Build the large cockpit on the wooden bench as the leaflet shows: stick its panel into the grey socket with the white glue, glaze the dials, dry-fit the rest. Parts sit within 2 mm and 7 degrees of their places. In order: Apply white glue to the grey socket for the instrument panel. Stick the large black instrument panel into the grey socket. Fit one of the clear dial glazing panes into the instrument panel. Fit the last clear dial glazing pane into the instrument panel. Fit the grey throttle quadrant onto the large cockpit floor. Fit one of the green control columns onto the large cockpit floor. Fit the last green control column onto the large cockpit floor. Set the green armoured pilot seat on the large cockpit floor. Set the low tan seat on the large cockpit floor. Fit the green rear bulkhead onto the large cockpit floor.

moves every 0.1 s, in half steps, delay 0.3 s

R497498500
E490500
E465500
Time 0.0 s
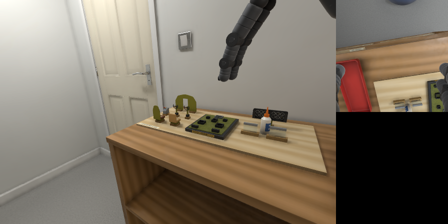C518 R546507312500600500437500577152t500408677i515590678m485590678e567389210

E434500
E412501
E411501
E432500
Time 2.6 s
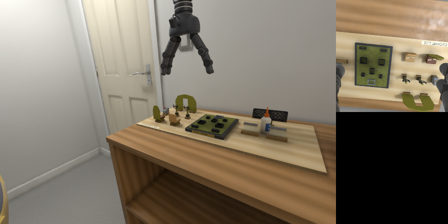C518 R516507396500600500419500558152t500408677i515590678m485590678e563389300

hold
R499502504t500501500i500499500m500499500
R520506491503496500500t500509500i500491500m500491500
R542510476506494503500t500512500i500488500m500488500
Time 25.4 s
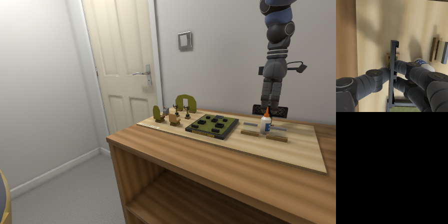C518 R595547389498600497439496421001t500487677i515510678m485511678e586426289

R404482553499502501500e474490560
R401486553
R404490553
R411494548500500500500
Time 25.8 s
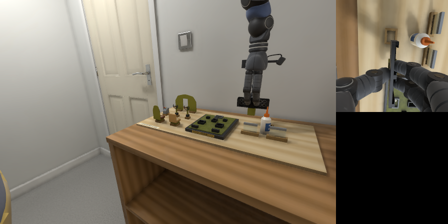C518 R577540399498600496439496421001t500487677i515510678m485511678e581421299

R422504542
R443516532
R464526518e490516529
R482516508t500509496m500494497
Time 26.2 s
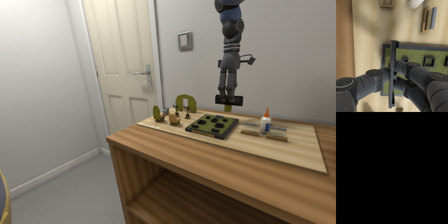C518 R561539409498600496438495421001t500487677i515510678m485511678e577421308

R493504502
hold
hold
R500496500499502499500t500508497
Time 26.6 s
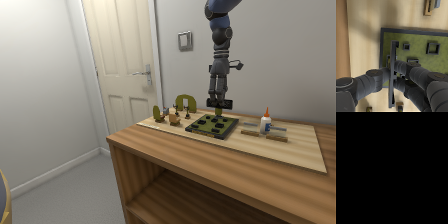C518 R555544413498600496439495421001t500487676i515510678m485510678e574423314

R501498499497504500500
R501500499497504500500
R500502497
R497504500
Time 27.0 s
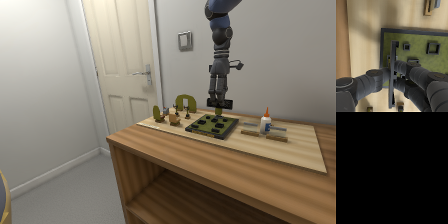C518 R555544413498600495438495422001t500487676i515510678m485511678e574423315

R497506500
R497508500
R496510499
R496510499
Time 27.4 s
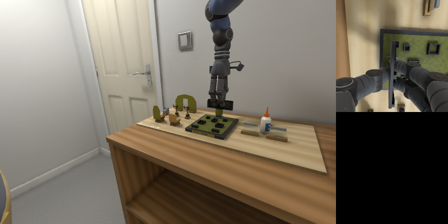C518 R556545412497600494437494423001t500487676i515510678m485510678e574424316

R499508499
hold
Rt500509496m500494498
Rt500510496i500492497m500493498
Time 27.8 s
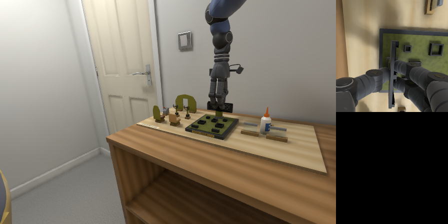C518 R555548412497600494437494423001t500487676i515510678m485510678e574426316

Rt500511495i500491497m500492497
Rt500509497i500493498m500494498
Rt500503499i500498499m500498499
Rt500499500i500501500m500501500
Rt500498500i500502500m500502500
Rt500496500i500503500m500503500
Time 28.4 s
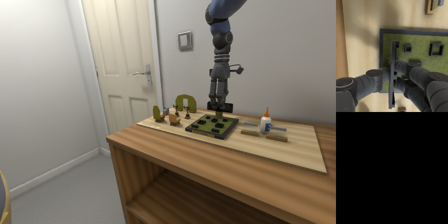C518 R556548412497600494437494423000t500487676i515510678m485511678e575426316

Rt500496500i500504500m500504500
Rt500492500i500511499m500510500
R496496499i500509500
Ri500506500m500505500
Ri500501500
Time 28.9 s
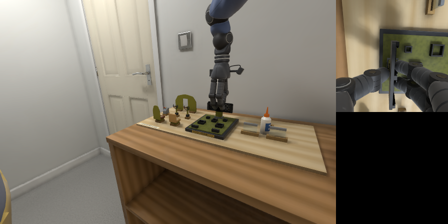C518 R556548412497600494437494423008t500483677i515514679m485514678e575426316

hold
hold
R497482500
R497464500
R498452496
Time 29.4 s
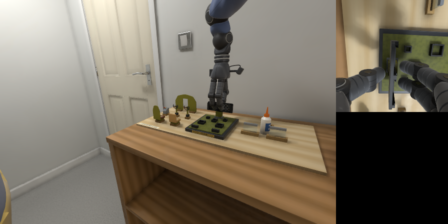C518 R555548412497600494437494423022t500477677i515522678m485522678e575426316

R501454487
R513458460501498499500
R526464431e529480428
R535474410504498498500e539486405
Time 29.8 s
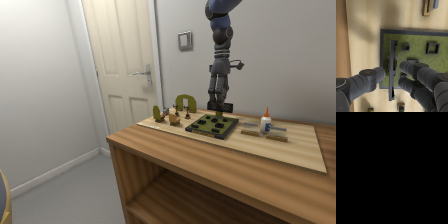C518 R555542412497600495437494423022t500477677i515522678m485522678e574423315

R538486401504498498500e542496397
R538500398504498498500e540508395
R535512404503498497500e536516400
R530528418503498497500e530526418
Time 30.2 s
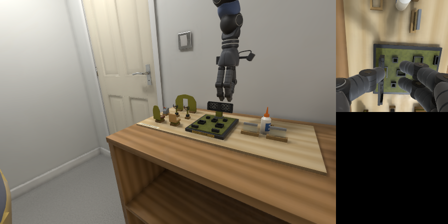C518 R561535399499600497438497422022t500477677i515522678m485522678e580418300

R522542436e525532438
R513550460500500500500e517534467
R504548481e512530487
R498528496
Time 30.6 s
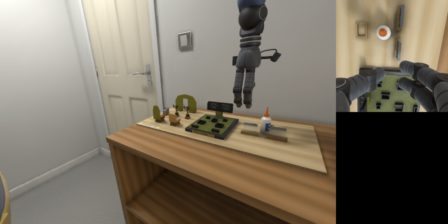C518 R568538380501600500439501421022t500477677i515522678m485522678e587421278

R499506499
R499496499501500499500
hold
hold
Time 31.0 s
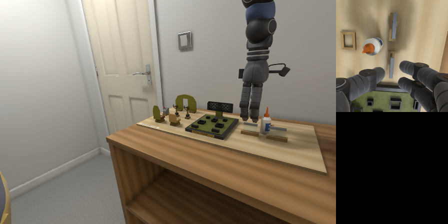C518 R570548374500600500439501421022t500477677i515522678m485522678e590426274

R496508502
R494520503497498500500
R496524502
R497522500500500500500
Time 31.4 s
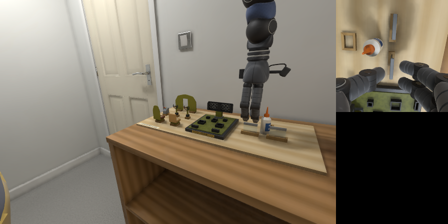C518 R571548374501600501439501421022t500477677i515522678m485522678e590426274

R497516500
R497512500
R497506500
hold
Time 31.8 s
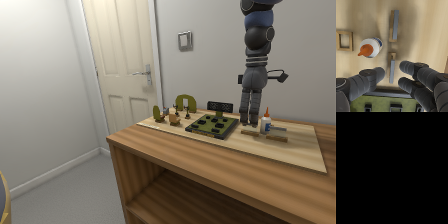C518 R570553374500600500439500420022t500477677i515522678m485522678e590429276

hold
Rt500504500i500496500m500496500
Rt500505500i500495500m500495500
Rt500505500i500495500
Rt500505500i500495500m500495500
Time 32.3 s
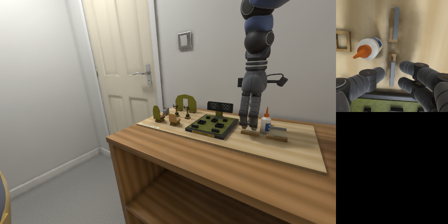C518 R570555374500600500439500420022t500477677i515522678m485522678e591430276

Rt500505500i500495500m500495500
Rt500505500i500495500m500495500
Rt500505500i500495500m500495500
Rt500500499i500499500m500498500
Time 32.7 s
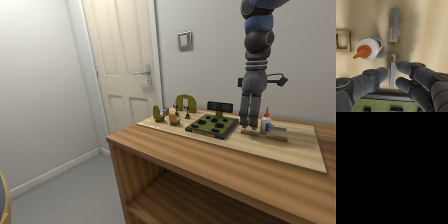C518 R570555374500600500439501420009t500484677i515515678m485516678e591430276

Rt500503498i500497498m500498498
Rt500507496i500495497m500495497
Rt500511496i500493497m500494497
R497488500
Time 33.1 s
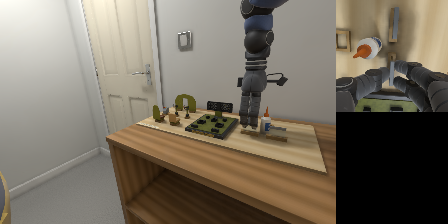C518 R570555374500600500439501420005t500485677i515513679m485513678e591430276

R497478500t500509497
R497470500
R496462502e496480496
R492444509
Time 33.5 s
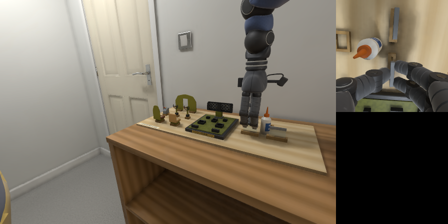C518 R570554374500600500439501420002t500487676i515512678m485512677e590429276

R487426520499500501500
R477422542496500502500
R465430563496500502500
R456454579496502502500e469474583
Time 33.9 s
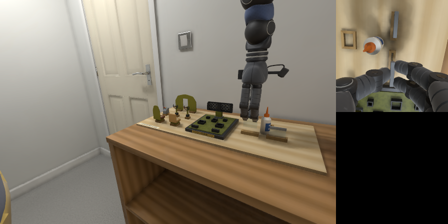C518 R570547375500600501439501420002t500487676i515512678m485512677e589425275

R451472588497502503500e465484593
R448486591497502503500e455476601
R449492589497500503500e448472599
R453494582499500501500e453484588
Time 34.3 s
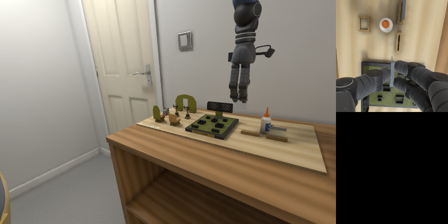C518 R564533387499600498439498421002t500487676i515512678m485512677e584418287

R460496572e463500572
R468496558
R475496545
R484496523
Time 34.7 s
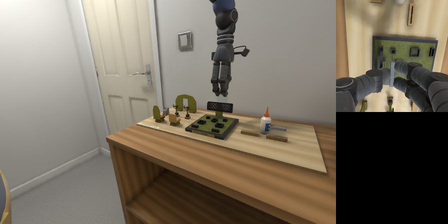C518 R553531408497600496438494421002t500487676i515512678m485512677e572412311

R492498506
hold
hold
R499498499501502499500
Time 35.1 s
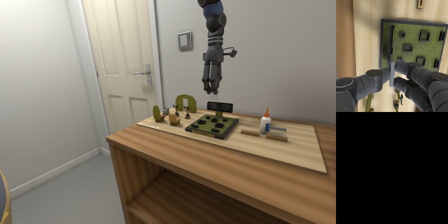C518 R549531416497600496438495421002t500487676i515512678m485512677e569413317

R500498497
R500502497
R500504497501500499500
R499508499
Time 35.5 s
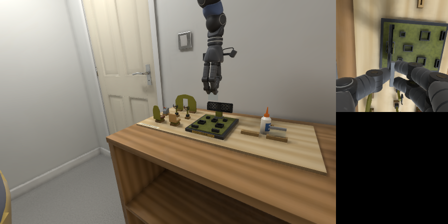C518 R549531416497600497438496422002t500487676i515512678m485512677e569413316

R497508500
R497506500
R499502501
R499502501
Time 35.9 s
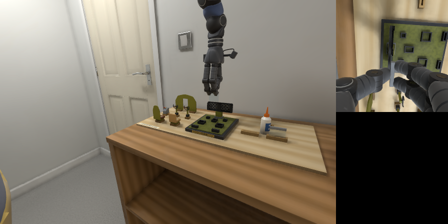C518 R549533416498600497438496422002t500487676i515512678m485512677e570414316

R497504500
R496510499
R497516497
R499520499
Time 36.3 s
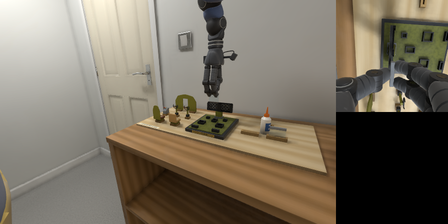C518 R550535416498600497438496422002t500487676i515512678m485512677e570415316

R497522500
R497520500
R497514500
R499506499
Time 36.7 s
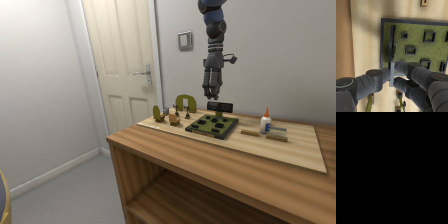C518 R550538416498600497438496422002t500487676i515512678m485512677e571417317

hold
hold
hold
Rt500504498i500496499m500497499
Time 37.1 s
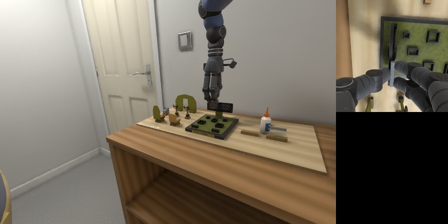C518 R550542416498600497438496422002t500487676i515512678m485512677e571419318

Rt500499500i500499500m500499500
Rt500498500i500501500m500501500
Rt500498500i500503500m500503500
Rt500497500i500504500m500504500
Rt500495500i500505500m500506500
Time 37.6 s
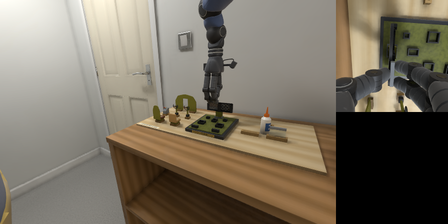C518 R550542416498600497438496422004t500486676i515513678m485513678e571419318

Rt500495500i500504500m500504500
Ri500503500
hold
hold
